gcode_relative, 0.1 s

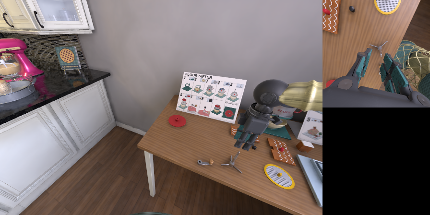R 570 -154 983, 0 0 -100, -100 1 0, 35. Base. Camera 131 34 1396, 75 32 -58, 39 -92 0

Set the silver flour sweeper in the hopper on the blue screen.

G91 G1 X-4.4 Y2.9 Z-3.7 A0.0 B0.0 C-0.3 S35.0
